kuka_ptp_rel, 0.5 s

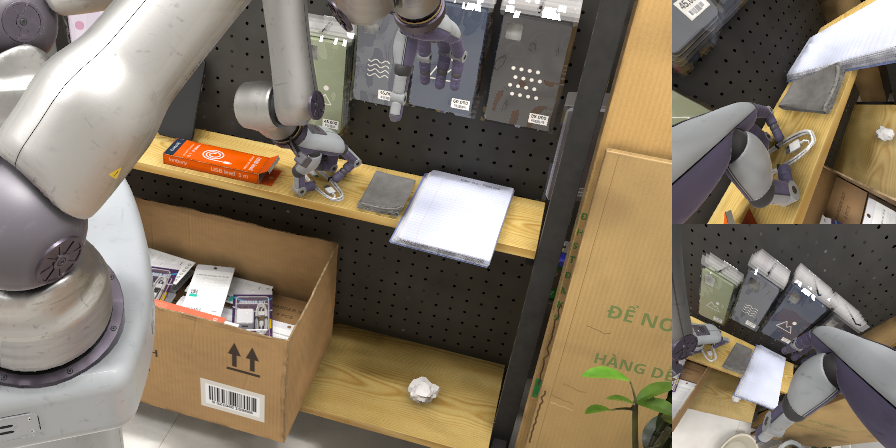R joints -35 52 100 -76 10 60, 541 156 290, 0 0 -100, 73 68 0, 106, tips 16 -12 136, 28 115 137, 6 116 138, -18 116 134. L joints 19 65 111 24 -51 -34, 489 382 -5, 4 14 -99, -94 -33 -9, 11, tips 17 -26 114, 25 -76 113, 5 -32 79, -11 -28 71. Camera 71 -818 825, 29 76 -58, 95 -31 6

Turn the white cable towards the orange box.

L: PTP_REL {A1 -2.49, A2 0.60, A3 -5.00, A4 16.69, A5 2.36, A6 5.25}
L: GRIP(0.0)
